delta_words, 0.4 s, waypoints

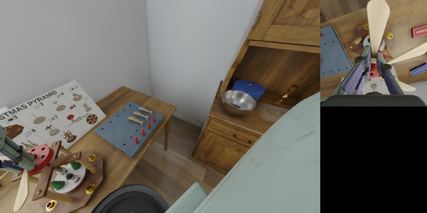R -368 304 102, 4 100 1, -74 3 -68, 12. Base. Head -35 43. Camera 597, 0 68 73, 100 0 0

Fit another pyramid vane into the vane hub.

R down 1 tipaway 0 open 15 B500500500
